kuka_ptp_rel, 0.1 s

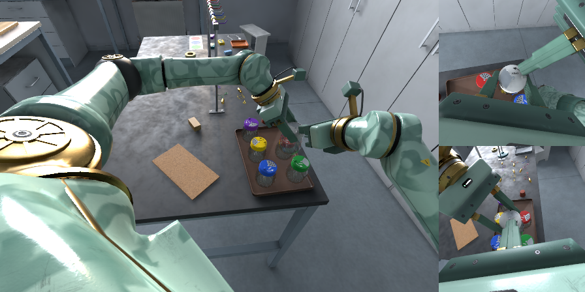R joints 68 -6 -63 70 -142 61 -20, 549 212 216, 32 73 -61, 92 -40 0, 0. L joints 72 60 -71 96 -98 61 -49, 553 241 188, 34 -57 -75, -86 -51 0, 51. Torso joints 346. Camera 117 60 582, 46 51 -73, 74 -67 0

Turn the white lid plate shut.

R: PTP_REL {A1 -0.06, A2 0.01, A3 -0.09, A4 0.28, A5 -0.23, A6 0.07, A7 0.30}
L: GRIP(39.2)
